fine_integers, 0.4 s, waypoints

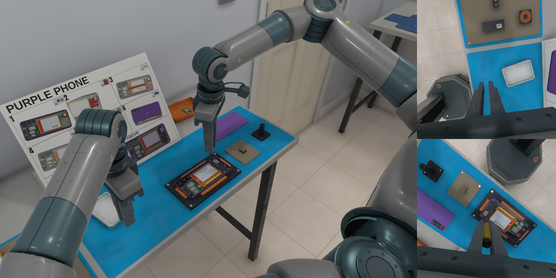R 558 58 931, 0 0 -100, -47 88 0, 14. L 513 372 940, 0 0 -100, 100 -2 0, 13. Base. Camera 83 537 1545, 53 -53 -66, -70 -71 0
55804,5750,93112,-7595,30481,-45,1409,51318,37224,93996,22457,21954,13,1268,0,0,0

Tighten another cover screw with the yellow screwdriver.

55865,5725,93080,-21690,22732,-33,12,51290,37241,93961,22366,22110,-35,1268,-7,-14,-8
